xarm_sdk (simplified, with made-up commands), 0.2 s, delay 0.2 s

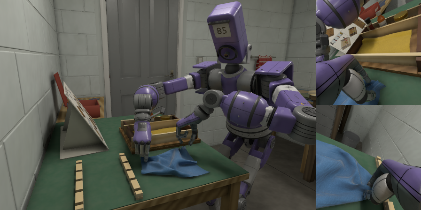R 639 0 26, 0 1 -100, 62 79 1, 0, tips 15 41 123, 17 54 124, 7 45 63, -10 43 56. L 456 29 54, 0 1 -100, -50 87 1, 12, tips 15 -28 124, 15 -66 125, 7 -43 74, -10 -40 66. Base. Camera 1016 556 395, -60 -77 -23, -79 61 1
right.set_servo_cartesian([639.2, 0.0, 25.8, 179.5, -0.2, 142.0])
right.set_gripper_position(0)
right.move_thumb(15.0, 40.9, 122.8)
right.move_index(16.5, 53.7, 124.0)
right.move_middle(6.7, 44.9, 62.5)
right.move_ring(-9.9, 42.9, 55.9)
left.set_servo_cartesian([455.7, 28.5, 54.1, 179.7, 0.3, -149.9])
left.set_gripper_position(104)
left.move_thumb(15.2, -27.8, 124.4)
left.move_index(15.4, -65.6, 125.3)
left.move_middle(6.7, -43.4, 73.8)
left.move_ring(-9.7, -40.0, 66.0)
base.move(0.0, 0.0, 0.0)

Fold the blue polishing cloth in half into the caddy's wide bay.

right.set_servo_cartesian([639.2, 0.1, 25.7, 179.6, -0.2, 142.0])
right.move_thumb(18.0, 63.0, 112.4)
right.move_index(20.7, 32.1, 112.5)
right.move_middle(6.7, 44.9, 63.4)
right.move_ring(-9.8, 42.1, 56.4)
left.set_servo_cartesian([484.5, 89.4, 63.2, 179.7, 0.2, -166.6])
left.set_gripper_position(105)
left.move_thumb(15.0, -27.6, 124.5)
left.move_index(15.4, -65.8, 125.3)
left.move_middle(6.6, -43.3, 73.9)
left.move_ring(-9.7, -40.0, 66.1)
